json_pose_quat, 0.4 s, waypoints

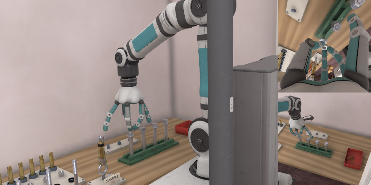R 435 -60 955, 0 1 -100, -92 38 0, 15, tips 0 -15 146, 89 -29 145, 9 12 146, -10 13 147, -89 -29 145. Camera -417 850 1337, 65 -73 -20, -76 -65 -5
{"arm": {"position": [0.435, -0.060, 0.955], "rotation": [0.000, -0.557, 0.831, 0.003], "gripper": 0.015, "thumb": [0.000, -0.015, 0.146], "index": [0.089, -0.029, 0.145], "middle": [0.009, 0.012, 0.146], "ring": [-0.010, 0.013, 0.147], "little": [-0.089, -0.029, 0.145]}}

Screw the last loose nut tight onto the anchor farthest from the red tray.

{"arm": {"position": [0.439, -0.058, 0.953], "rotation": [0.002, -0.572, 0.820, 0.002], "gripper": 0.000, "thumb": [0.000, -0.008, 0.142], "index": [0.088, -0.029, 0.145], "middle": [0.005, 0.007, 0.143], "ring": [-0.005, 0.005, 0.142]}}
